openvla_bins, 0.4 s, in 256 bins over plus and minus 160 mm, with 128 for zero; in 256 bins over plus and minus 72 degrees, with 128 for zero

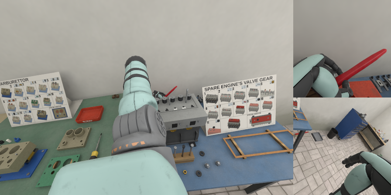R 480 389 -112, 14 76 64, 91 -35 21, 81, tips 13 -10 103, 18 89 104, 3 90 105. L 150 -1 833, 94 27 19, 2 53 -85, 4, tips 16 -27 90, 15 -49 90, 5 -38 52. Base. Head 80 39. Camera 1364, -14 -76 -64

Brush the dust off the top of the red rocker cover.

128 128 128 128 128 128 255 128 128 128 128 128 128 128 128 128 168 123 116 132 138 132 0 128 128 128 128 127 128 128 128 128 128 128 128 128 128
